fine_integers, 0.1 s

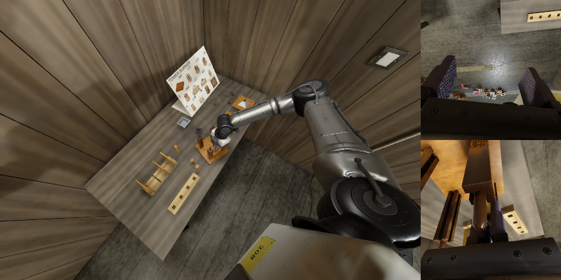R 433 -278 951, 0 22 -98, -100 5 1, 5. L 352 380 1466, 0 0 -100, 0 -100 0, 94. Base. Head -40 63. Camera 208 -41 1652, 35 -29 -89, -65 -76 0
43339,-27826,95075,-20548,21566,2406,541,35182,38027,146646,31413,-3,-4,9400,0,0,0,-7012,10979

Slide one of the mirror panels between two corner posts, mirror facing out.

43413,-27893,95072,-20547,21566,2402,1941,35182,38027,146649,31413,-3,-4,9400,-3,3,-1,-6997,10978
